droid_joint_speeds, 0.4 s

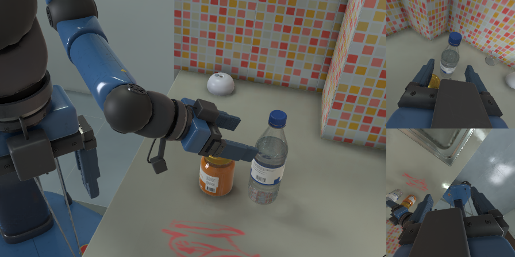R joints -23 50 64 0 -114 23, 638 21 1174, 0 0 -100, 0 -100 0, 94. L joints -4 6 86 -62 -81 83, 525 382 1025, 23 86 -45, 97 -26 0, 78. Torso joints 845. Camera 965 -1 1522, -65 41 -64, 51 86 3

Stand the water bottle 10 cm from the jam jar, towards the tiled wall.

[0.00, 0.00, 0.00, 0.00, 0.00, 0.00, 0.00, -0.19, -0.04, 0.20, -0.01, -0.24, -0.06, 0.00, 0.000]
